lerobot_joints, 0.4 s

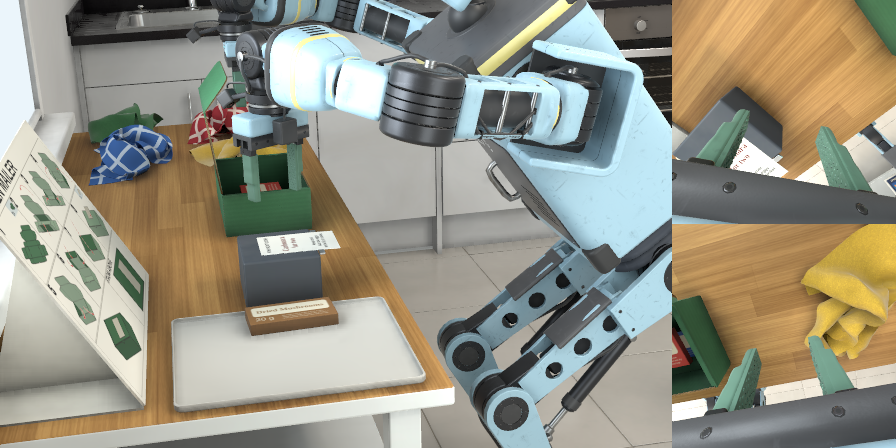R joints 151 60 -100 95 104 -99 37, 530 -368 162, 1 1 -100, -1 -100 -1, 50. L joints 140 39 -91 101 102 -96 4, 526 183 131, 1 -1 -100, -86 -52 0, 69. Torso joints 258. Base. Camera 668 1635 570, -15 -93 -33, -98 18 -5
{"right_j1.pos": 150.9, "right_j2.pos": 59.6, "right_j3.pos": -100.4, "right_j4.pos": 95.5, "right_j5.pos": 103.7, "right_j6.pos": -99.1, "right_j7.pos": 36.8, "right_grip.pos": 45, "left_j1.pos": 140.1, "left_j2.pos": 39.5, "left_j3.pos": -90.6, "left_j4.pos": 101.2, "left_j5.pos": 102.1, "left_j6.pos": -95.6, "left_j7.pos": 3.5, "left_grip.pos": 63, "t1.pos": 257.5, "forward.pos": 0.0, "left.pos": 0.0, "turn_left.pos": 0.0}

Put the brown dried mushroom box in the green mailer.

{"right_j1.pos": 151.1, "right_j2.pos": 59.6, "right_j3.pos": -100.3, "right_j4.pos": 95.5, "right_j5.pos": 103.8, "right_j6.pos": -99.3, "right_j7.pos": 36.8, "right_grip.pos": 45, "left_j1.pos": 142.2, "left_j2.pos": 53.2, "left_j3.pos": -92.8, "left_j4.pos": 100.2, "left_j5.pos": 101.2, "left_j6.pos": -98.0, "left_j7.pos": 20.4, "left_grip.pos": 63, "t1.pos": 255.9, "forward.pos": 0.1, "left.pos": 0.0, "turn_left.pos": 0.0}
